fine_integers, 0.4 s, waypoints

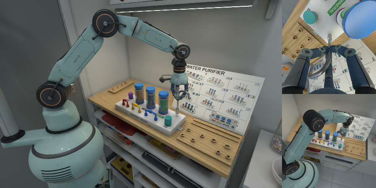R 10 -591 158, -2 -2 -100, 86 -51 -1, 3, tips 0 -9 145, 8 4 145, -9 4 145. Base. Camera -692 -319 591, 87 -9 -48, -13 -99 -5
1047,-59070,15787,27289,15453,-477,272,0,-896,14490,846,402,14471,-875,429,14491,0,0,0

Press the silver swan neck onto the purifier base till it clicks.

1045,-59068,16204,27360,15486,-413,966,0,804,13475,-1284,-804,12966,1321,-748,12941,-2,-4,0
